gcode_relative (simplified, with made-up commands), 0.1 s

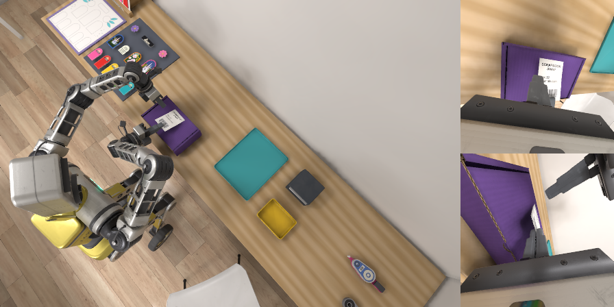R 455 16 115, 92 -16 -36, 36 -6 93, 0. L 534 67 139, 3 -35 -94, -18 -93 33, 0. Base. Camera 343 -481 1130, 20 16 -97, 62 -78 0

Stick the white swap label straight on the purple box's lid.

T1 G91 G1 X-0.2 Y0.3 Z-4.1 A-0.1 B0.8 C0.0 S3.9
T2 G91 G1 X-0.2 Y-14.9 Z-7.4 A0.3 B-0.4 C-0.3 S1.2
